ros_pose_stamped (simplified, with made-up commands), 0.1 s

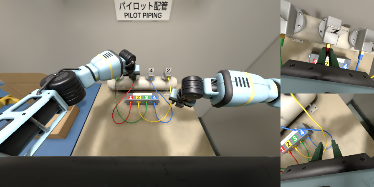R 453 -208 181, 37 -10 -92, -41 -91 -7, 29. L 680 49 184, 37 -10 -92, 0 -99 11, 12. Base. Head 0 47. Camera 125 1 610, 69 0 -73, 0 -100 0
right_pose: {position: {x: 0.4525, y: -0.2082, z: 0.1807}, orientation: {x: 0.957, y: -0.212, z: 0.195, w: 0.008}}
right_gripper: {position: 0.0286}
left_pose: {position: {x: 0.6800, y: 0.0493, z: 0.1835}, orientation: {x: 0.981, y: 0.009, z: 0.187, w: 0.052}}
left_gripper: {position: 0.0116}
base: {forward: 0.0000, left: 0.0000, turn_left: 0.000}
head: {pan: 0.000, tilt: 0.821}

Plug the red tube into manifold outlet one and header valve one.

right_pose: {position: {x: 0.4581, y: -0.2089, z: 0.1780}, orientation: {x: 0.958, y: -0.212, z: 0.192, w: 0.008}}
left_pose: {position: {x: 0.6935, y: 0.0504, z: 0.1833}, orientation: {x: 0.976, y: 0.008, z: 0.208, w: 0.057}}
left_gripper: {position: 0.0000}
base: {forward: 0.0003, left: -0.0001, turn_left: -0.001}
